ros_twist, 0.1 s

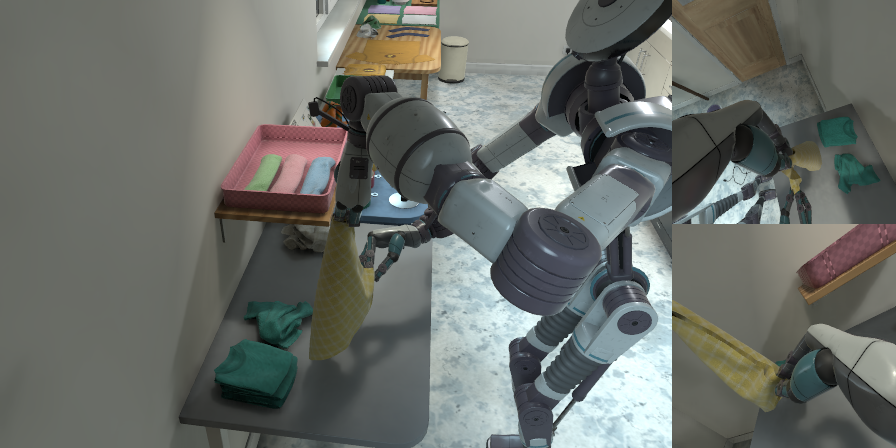R 547 152 986, 27 87 -41, 96 -27 4, 0, tips 22 45 154, 30 63 155, 6 64 155. L 600 293 1254, 19 -46 -87, 14 -86 49, 0, tips 21 -50 154, 30 -67 155, 6 -62 154. Base. Camera 456 1285 1892, 13 -82 -56, -99 -15 -1

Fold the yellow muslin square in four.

right_twist: {linear: {x: -0.017, y: -0.029, z: 0.067}, angular: {x: -0.39, y: 0.03, z: 0.21}}
right_gripper: {position: 0.000}
right_thumb: {thumb_x: 0.000, thumb_y: 0.000, thumb_z: 0.000}
right_index: {index_x: 0.000, index_y: 0.000, index_z: 0.000}
right_middle: {middle_x: 0.000, middle_y: 0.000, middle_z: 0.000}
left_twist: {linear: {x: -0.021, y: 0.080, z: -0.021}, angular: {x: 0.00, y: 0.04, z: -0.11}}
left_gripper: {position: 0.000}
left_thumb: {thumb_x: 0.000, thumb_y: 0.000, thumb_z: 0.000}
left_index: {index_x: 0.000, index_y: 0.000, index_z: 0.000}
left_middle: {middle_x: 0.000, middle_y: 0.000, middle_z: 0.000}
cmd_vel: {linear: {x: 0.000, y: 0.000}, angular: {z: 0.00}}
